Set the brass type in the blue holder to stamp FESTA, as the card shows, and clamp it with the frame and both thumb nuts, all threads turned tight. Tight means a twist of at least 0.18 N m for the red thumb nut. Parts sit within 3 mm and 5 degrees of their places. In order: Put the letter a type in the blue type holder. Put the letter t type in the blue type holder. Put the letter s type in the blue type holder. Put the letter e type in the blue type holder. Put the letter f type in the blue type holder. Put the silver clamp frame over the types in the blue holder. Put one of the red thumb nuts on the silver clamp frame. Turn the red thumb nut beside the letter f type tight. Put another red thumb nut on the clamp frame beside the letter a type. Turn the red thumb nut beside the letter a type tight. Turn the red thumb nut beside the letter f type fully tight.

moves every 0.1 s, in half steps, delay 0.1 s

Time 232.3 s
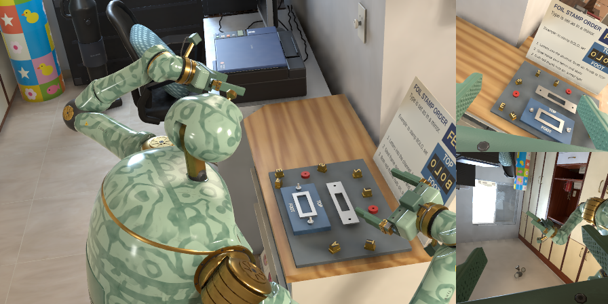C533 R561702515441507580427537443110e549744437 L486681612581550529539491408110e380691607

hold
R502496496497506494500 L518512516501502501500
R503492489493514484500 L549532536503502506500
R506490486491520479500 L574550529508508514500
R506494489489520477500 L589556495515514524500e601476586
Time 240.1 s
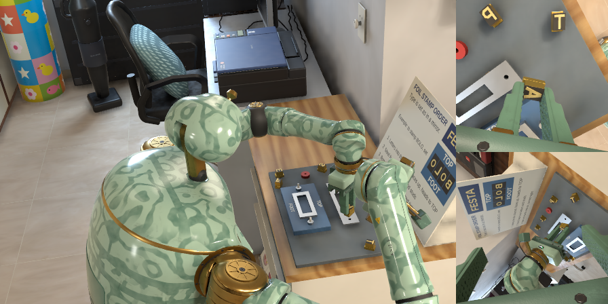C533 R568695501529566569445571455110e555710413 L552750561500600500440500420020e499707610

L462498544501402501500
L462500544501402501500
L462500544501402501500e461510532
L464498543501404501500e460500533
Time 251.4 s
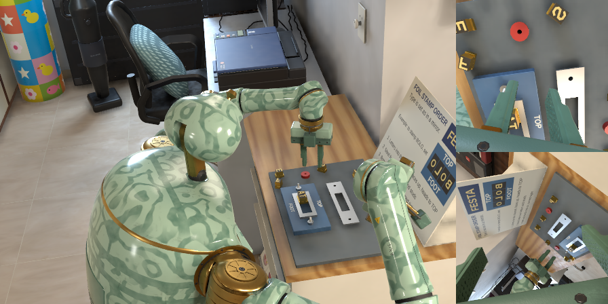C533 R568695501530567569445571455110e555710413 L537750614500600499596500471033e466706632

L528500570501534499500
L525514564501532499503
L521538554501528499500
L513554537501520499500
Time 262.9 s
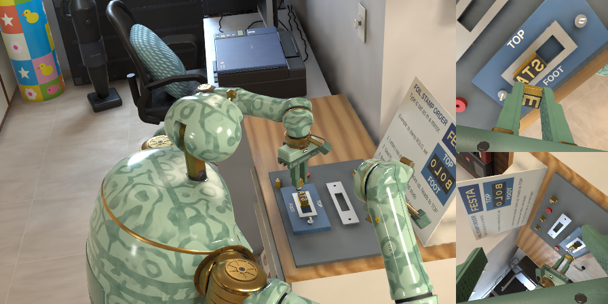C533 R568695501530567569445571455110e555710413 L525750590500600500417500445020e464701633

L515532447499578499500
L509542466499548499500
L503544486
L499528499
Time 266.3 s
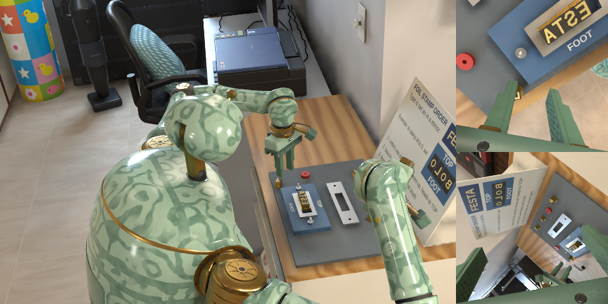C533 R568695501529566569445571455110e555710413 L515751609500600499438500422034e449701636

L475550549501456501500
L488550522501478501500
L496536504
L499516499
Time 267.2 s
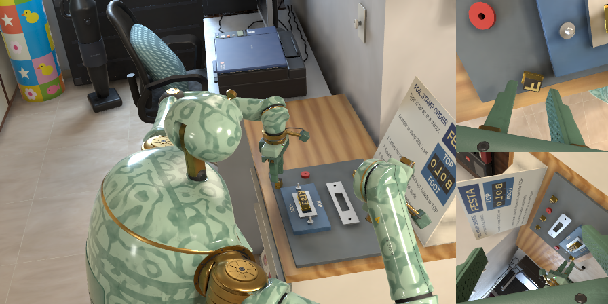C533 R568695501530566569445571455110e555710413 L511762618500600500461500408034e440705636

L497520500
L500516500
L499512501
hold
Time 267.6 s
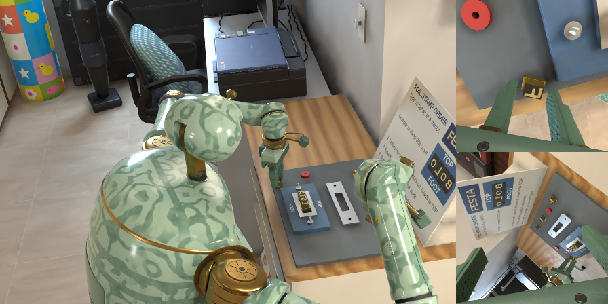C533 R568695501530567569445571455110e555710413 L511767618500600500460500408034e440706636

hold
hold
L499498499500500500466
hold
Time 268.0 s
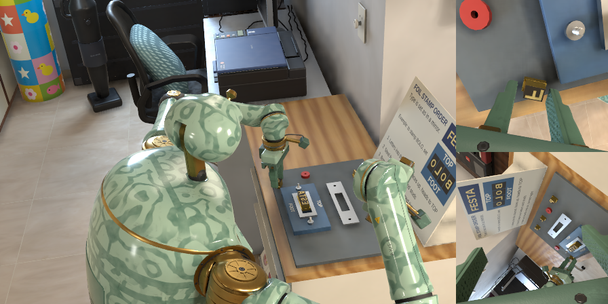C533 R568695501530567569445571455110e555710413 L511767618500600500460500408034e439706636

hold
hold
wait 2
L500466500500498500500
L502432496500488500500
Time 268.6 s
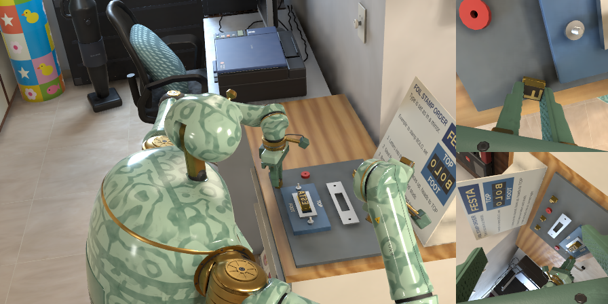C533 R568695501530567569445571455110e555710413 L511767618500600500460500408020e439706636

L506420483500458500500
L512430469499428501500
L522454454499410501500
L528480440499406501500e552500497
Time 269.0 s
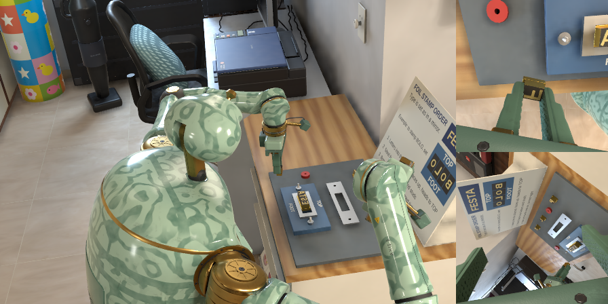C533 R568695501530566569445571455110e555710413 L512753615500600500489500401020e442703636

L531494431499404501500
L531498431500404500500
L530498430501404501500
L530500433501404501500
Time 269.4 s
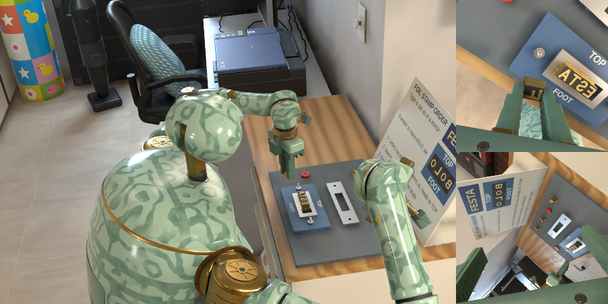C533 R568695501530567569445570455110e556710413 L518750601500600500557500418020e454705635

L530500433500404500500
L530502433500404500500
L530516433500412500500
L525534440500424500500
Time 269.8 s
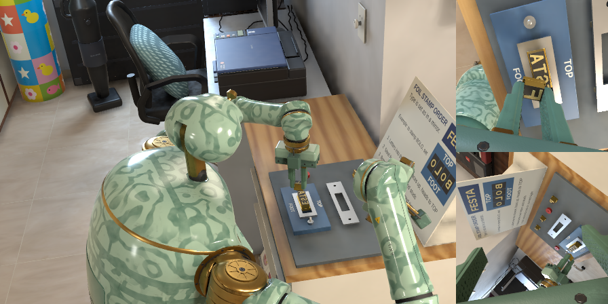C533 R568695501530567568445570455110e556710413 L525750586500600500597500475020e468710631

L515544464500452500500
L506544486
L500528497499496499500
hold
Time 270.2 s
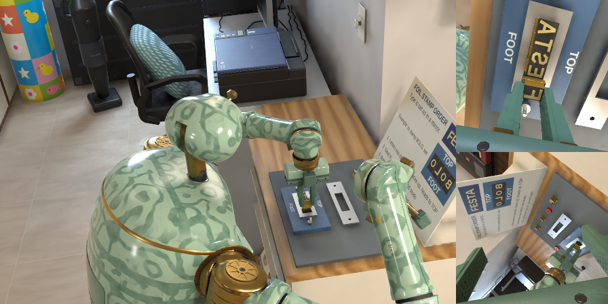C533 R568695501530567569445570455110e556710413 L529759578500600500599500512020e475718626

L499498499500500500500
L499498499
hold
L499502501501502499500
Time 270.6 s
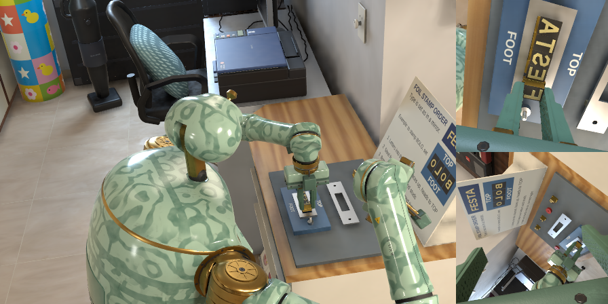C533 R568695501530566569445571455110e556710413 L528760577500600500599500512020e475719626

L500506500503502497500
L499508499
L499508499
L499508499
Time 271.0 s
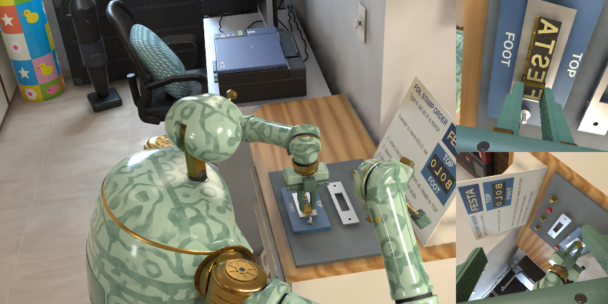C533 R568695501530567569445571455110e556710413 L529761577501600501599499511020e474720626

L500508500
hold
L499502501
hold
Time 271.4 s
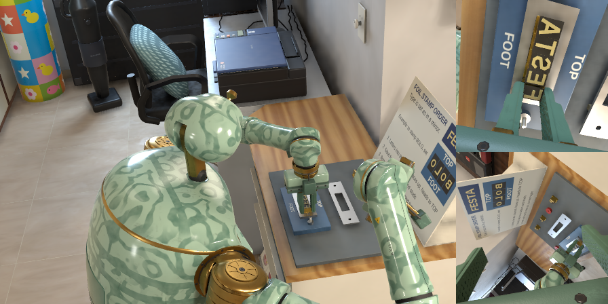C533 R568695501530567569445571455110e556710413 L529763577501600501599499511020e474721626

hold
L499500499500500500510
hold
hold
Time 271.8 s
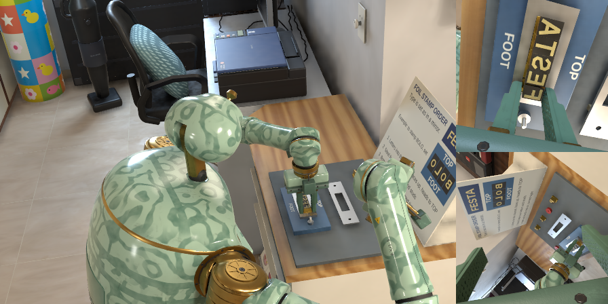C533 R568695501530567569445571455110e556710413 L529763577501600501599499511030e474721626

hold
L500494500
L501464501
L510436504500500500510
L536436518
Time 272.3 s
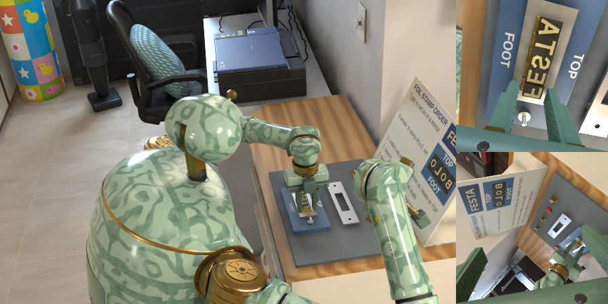C533 R568695501530567569445570455110e556710413 L529760578501600501599499511030e475719626

L567454533500500500515
L585476543499500501500
L590496544499500501506
L576530538
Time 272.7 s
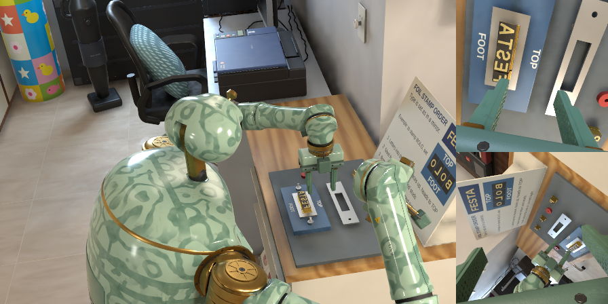C533 R568695501530567569445571455110e556710413 L541750584500600501599500511053e482711624

L555558528
L528564515501498499500
L510554504
L499532501
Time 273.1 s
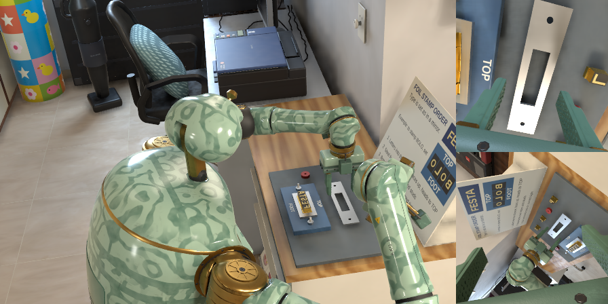C533 R568696501530567569445570455110e556710413 L554759589499600500599501512059e487714619

L497512500
hold
hold
L501504499
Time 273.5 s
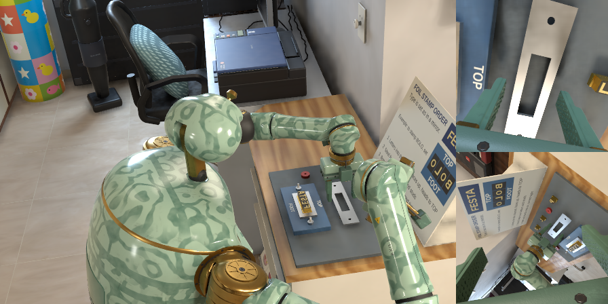C533 R568695501530567569445571455110e556710413 L554764589500600500599500512059e487717619

L500510497499502499500
L500514497
L499514499
L499510499
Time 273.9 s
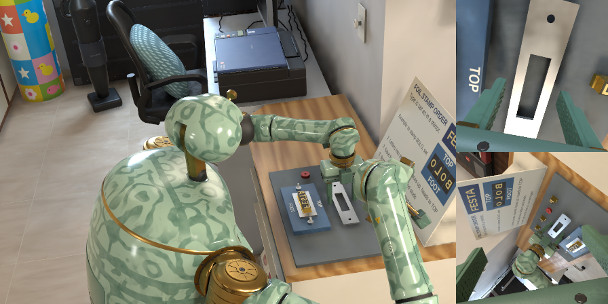C533 R568695501530567569445571455110e556710413 L554766589500600500599500511059e487718619

L500506500
L500504500
hold
hold
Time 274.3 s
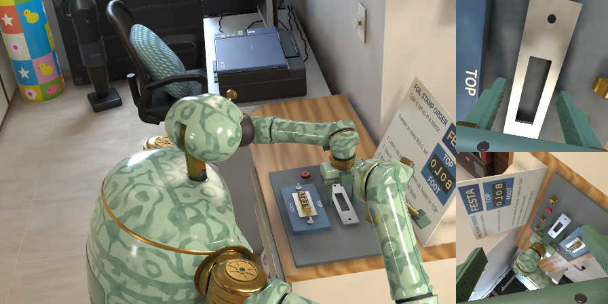C533 R568695501530567569445571455110e556710413 L554768589500600500599500511059e487719618

L499498499500500500460
L499498499500500500460
L500498500500500500460
L499498501500500500490
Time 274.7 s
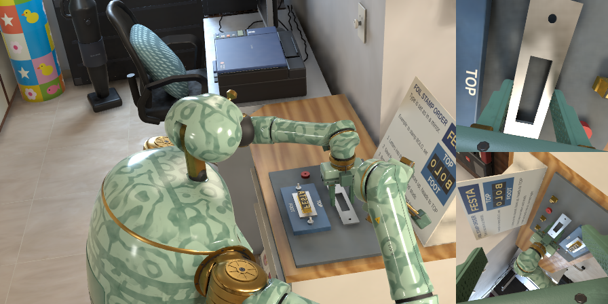C533 R568695501530567569445571455110e556710413 L554768589500600500599500511043e487719618

L497498500500500500490
L499498499500500500490
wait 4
L500468500
L496440498
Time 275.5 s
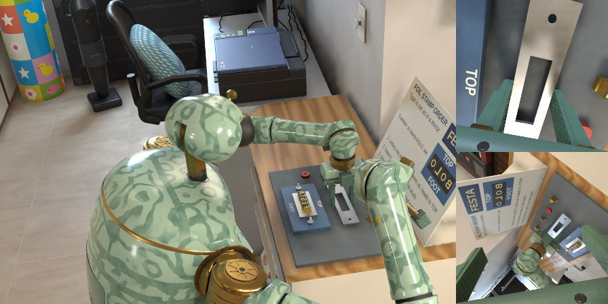C533 R568695501530567569445571455110e556710413 L554768589500600500599500511043e487719618

L475428497e490468515
L451434495e473476523
L427458493
L411482491
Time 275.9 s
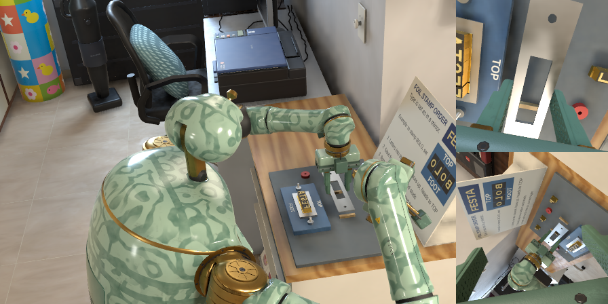C533 R568695501529567569445570455110e555710413 L549755589501600500599499511043e484713622

L407502489
L415510490500498503500
L444522493
L473532498
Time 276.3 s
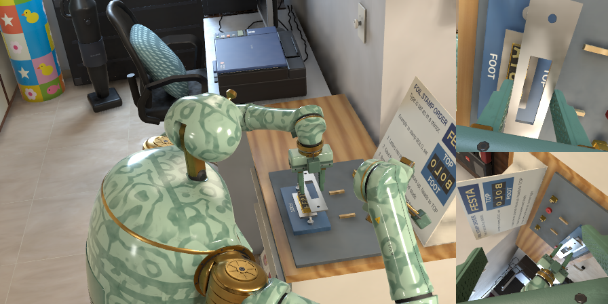C533 R568695501529567569445571455110e555710413 L531754587501600500599499512043e471714628

L492524500
hold
hold
L499498499
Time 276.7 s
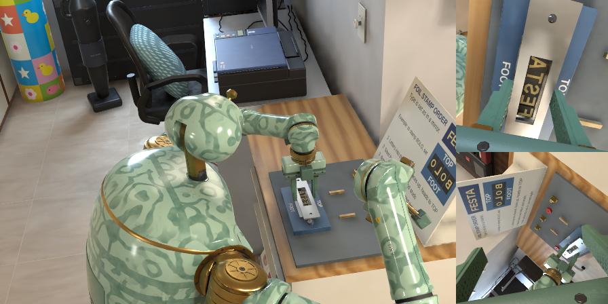C533 R568695501530567569445571455110e555710413 L528759587500600500599500512043e469717629

hold
L499502499500502497500
L499506499
L497506500
L499508499
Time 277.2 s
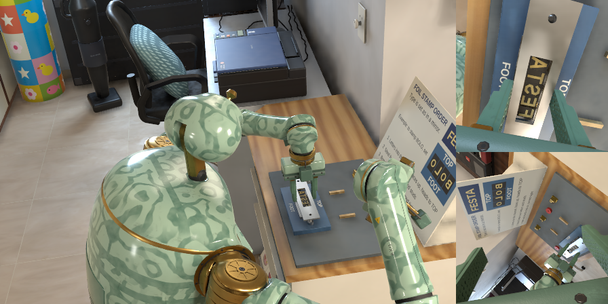C533 R568695501530567569445571455110e555710413 L527760587501600500599499511043e468718629

L499510499
L499512499
L499510501
L499508501
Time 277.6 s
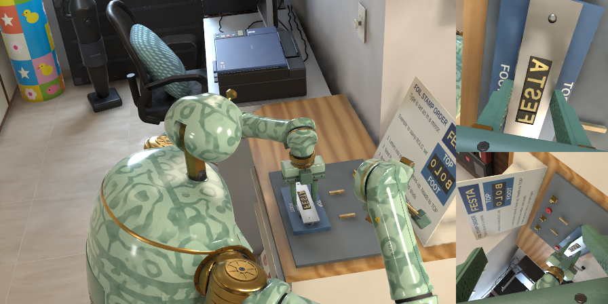C533 R568695501530567569445571455110e555710413 L527762586501600500599499511043e468719629

L500506500
L499504499
L499500499
hold
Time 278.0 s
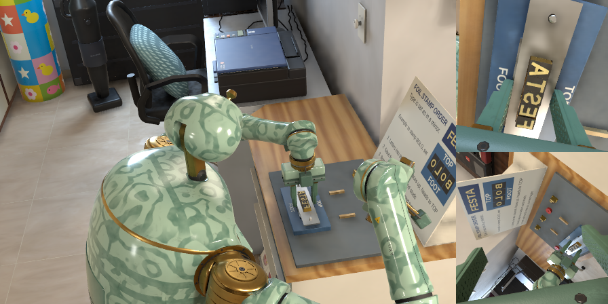C533 R568695501530567569445571455110e555710413 L527764587501600500599499511043e467720629

hold
L500500500500500500511
hold
hold
hold
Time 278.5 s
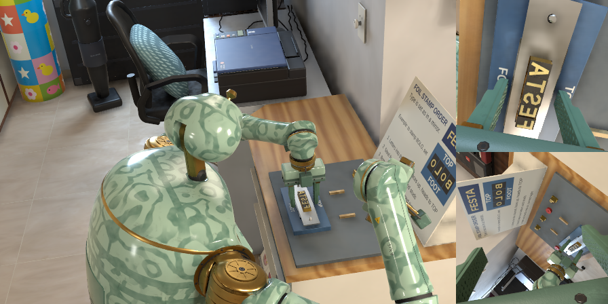C533 R568695501530567569445571455110e555710413 L528764587501600500599499511054e467720629

L499480499
L500450500
L518432496500494500500
L550436494500486500500
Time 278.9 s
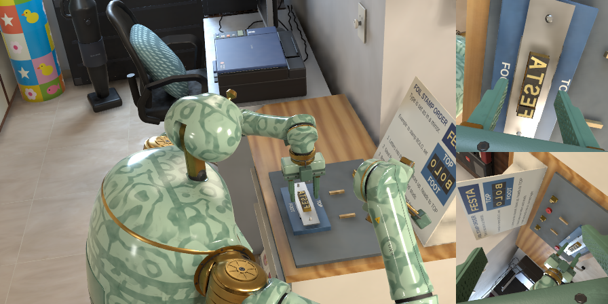C533 R568695501530567569445571455110e555710413 L528757587501600500599499512054e468717629

L578456489500478500494
L594482488500474500500e577478462
L601496487500474500492e577482454
L603500490500472500500
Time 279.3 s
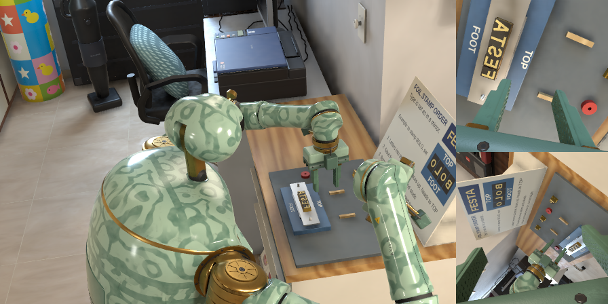C533 R568696501530567568445570455110e555710413 L545750584500600500596500528045e482711624

L604502487500472500496
L602504488501472499500e574480432
L589522489501474499500
L565552493501478499500
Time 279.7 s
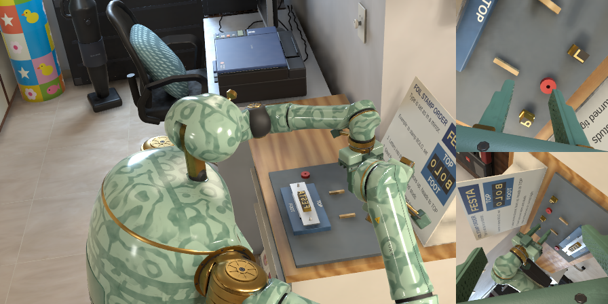C533 R568696501530567568445570455110e555710413 L567750581499600500588501547041e498708610

L535570497501486499500
L513564499e505528487
L503544500500498497500e497516500
hold
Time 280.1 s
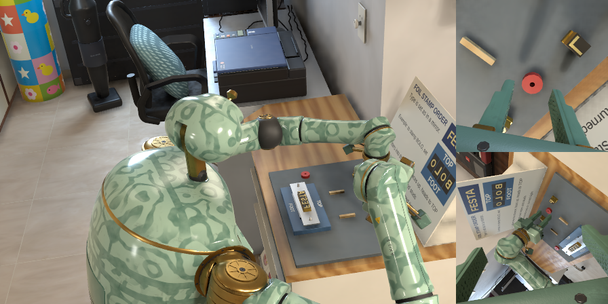C533 R568696501530567569445570455110e556710413 L574763580499600500584501554041e504712602

L497504500
hold
hold
L500506500
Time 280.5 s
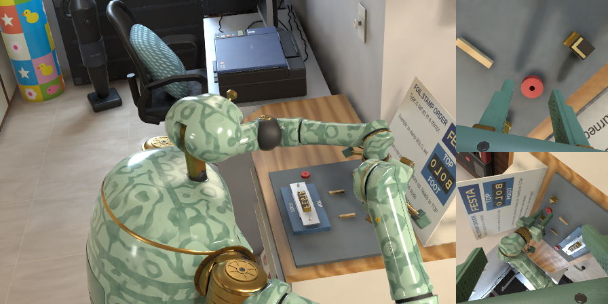C533 R568695501530566569445571455110e556710413 L574764580500600500584500555041e504713602

L499512499
L499516499
L499516499
L499512499
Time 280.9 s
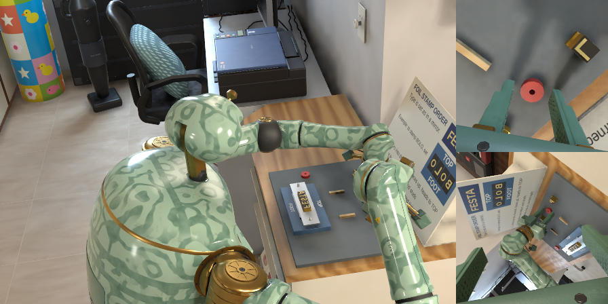C533 R568695501530567569445571455110e556710413 L574767580500600500584500554041e504714602

L499508499
hold
hold
L499498501500500500460
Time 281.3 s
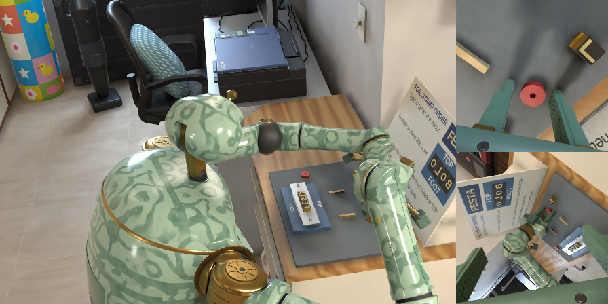C533 R568695501530567569445571455110e556710413 L574769580500600500584500554041e504716601

hold
hold
hold
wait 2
L500470500
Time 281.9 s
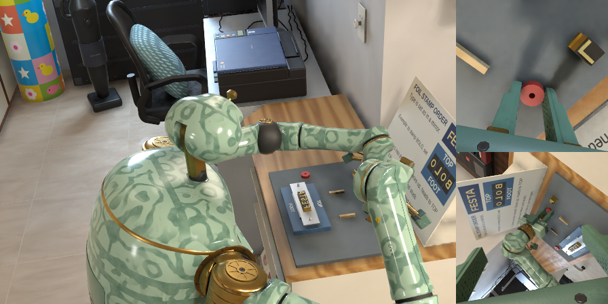C533 R568695501530567569445571455110e556710413 L574769580500600500584500554026e504716602

L497438497500498500500
L483420494500492500500
L463424488500484500500
L438450482500478500500
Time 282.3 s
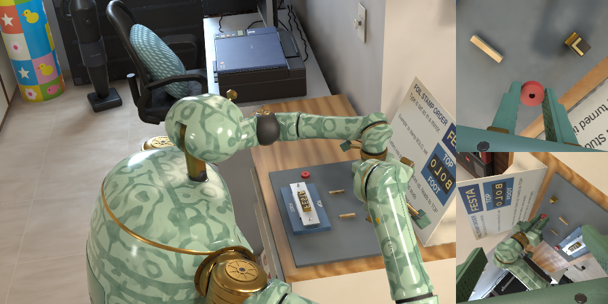C533 R568695501530566569445571455110e556710413 L572756579500600500581500558026e503710604

L417478474499476501500
L406494471500476503500
L404498470500476503500
L404498470500474503500
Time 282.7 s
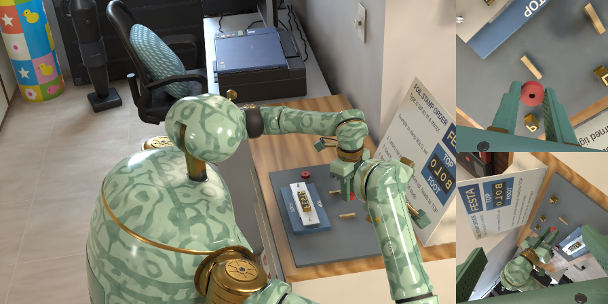C533 R568695501529566569445571455110e556710413 L554752574501600501570499571026e495710614

L404500470498474504500
L407506472497478503500
L419514476499482501500
L445528483500488503500
